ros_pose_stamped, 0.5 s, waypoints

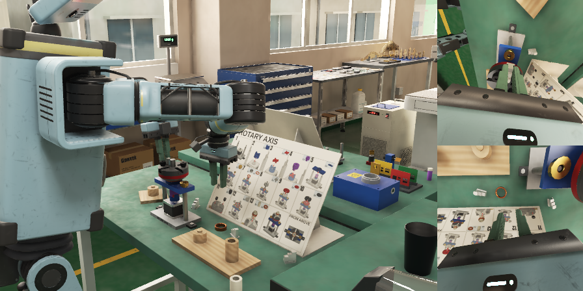R 453 -133 141, 0 1 -100, -20 98 1, 25. L 381 52 194, -1 -21 -98, 100 -6 1, 10. Base. Camera -389 -1135 643, 62 73 -28, 76 -65 -2
right_pose: {position: {x: 0.4525, y: -0.1326, z: 0.1409}, orientation: {x: -0.100, y: 0.995, z: 0.003, w: 0.001}}
right_gripper: {position: 0.0248}
left_pose: {position: {x: 0.3810, y: 0.0519, z: 0.1937}, orientation: {x: 0.725, y: 0.681, z: -0.075, w: 0.075}}
left_gripper: {position: 0.0103}
base: {forward: 0.0000, left: 0.0000, turn_left: 0.000}

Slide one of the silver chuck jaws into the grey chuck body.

right_pose: {position: {x: 0.4523, y: -0.1327, z: 0.1409}, orientation: {x: -0.100, y: 0.995, z: 0.003, w: 0.001}}
left_pose: {position: {x: 0.3753, y: 0.0429, z: 0.1937}, orientation: {x: 0.699, y: 0.707, z: -0.076, w: 0.078}}
left_gripper: {position: 0.0000}
base: {forward: 0.0001, left: 0.0001, turn_left: 0.000}
